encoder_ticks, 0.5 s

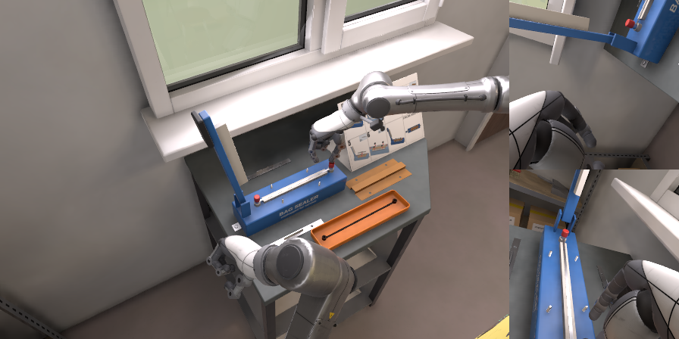R joints 46 59 -59 100 83 -46 -10, 632 -241 829, -9 5 -100, 59 81 -1, 14, tips 15 29 134, 16 71 135, 7 47 80, -11 44 71. L joints 9 12 -50 126 -41 -110 19, 448 171 873, 10 57 -82, -100 7 -7, 9, tips 17 -33 122, 19 -69 123, 6 -47 80, -11 -44 71. Torso joints 732. Base. Camera 152 238 1506, 60 -32 -73, -52 -85 -5
2572,2723,1376,3186,2987,1530,1930,14,15,29,134,16,71,135,7,47,80,-11,44,71,2152,2180,1479,3479,1585,794,2265,9,17,-33,122,19,-69,123,6,-47,80,-11,-44,71,732,0,0,2048

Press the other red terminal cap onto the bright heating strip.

2555,2717,1376,3172,2995,1549,1903,12,15,31,135,17,70,135,7,47,80,-11,44,71,2156,2178,1482,3477,1587,791,2262,8,17,-33,122,18,-68,123,6,-47,80,-11,-44,70,730,0,0,2048
